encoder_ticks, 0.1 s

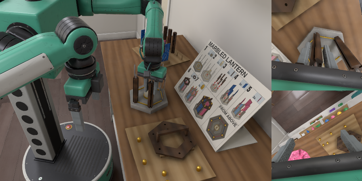R joints 153 80 -129 123 -69 104 -138, 400 -418 322, 0 0 -100, 0 100 0, 110. L joints 91 11 -96 95 -90 85 -21, 528 -55 126, 0 0 -100, -96 27 0, 31. Torso joints 607. Base. Camera 599 -825 740, -14 77 -63, 98 18 1
3784,2962,582,3451,1258,3233,480,110,3083,2178,959,3134,1027,3010,1804,31,607,0,0,2048

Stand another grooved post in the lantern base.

3784,2962,582,3452,1257,3234,480,110,3090,2179,966,3136,1035,3017,1804,31,607,0,0,2048
